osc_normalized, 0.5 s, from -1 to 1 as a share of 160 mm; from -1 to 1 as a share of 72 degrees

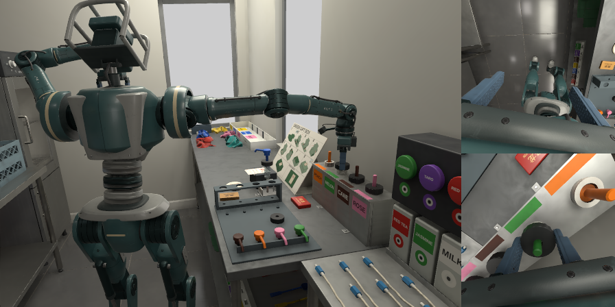R 182 -804 202, 0 1 -100, 97 -25 0, 52. L 322 144 487, 0 0 -100, 0 -100 0, 110. Base. Camera -968 -472 595, 96 9 -28, 8 -100 -5

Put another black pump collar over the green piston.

[-0.005, 0.000, -0.038, 0.000, 0.000, 0.000, 0.13, 0.000, 0.000, 0.000, 0.000, 0.000, 0.000, -1.00, 0.000, 0.000, 0.000]
